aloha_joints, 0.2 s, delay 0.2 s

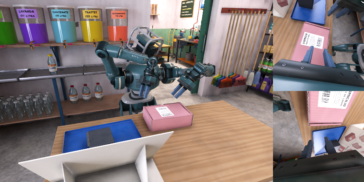R joints 147 21 -117 112 118 -89 151, 385 -125 1016, 27 -36 -89, 95 26 18, 40. L joints 106 45 -85 99 130 -71 -38, 440 63 1020, -5 -67 -74, -100 6 1, 34. Torso joints 253. Base. Camera 1210 -424 1429, -87 27 -40, 30 95 0
[1.850, 0.781, -1.478, 1.725, 2.273, -1.231, -0.664, 0.30, 2.567, 0.359, -2.043, 1.957, 2.057, -1.556, 2.631, 0.36, 0.253, 0.000, 0.000, 0.000]

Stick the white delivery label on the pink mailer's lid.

[1.855, 0.789, -1.467, 1.705, 2.285, -1.262, -0.677, 0.36, 2.568, 0.359, -2.043, 1.957, 2.057, -1.556, 2.632, 0.36, 0.253, 0.000, 0.000, 0.000]
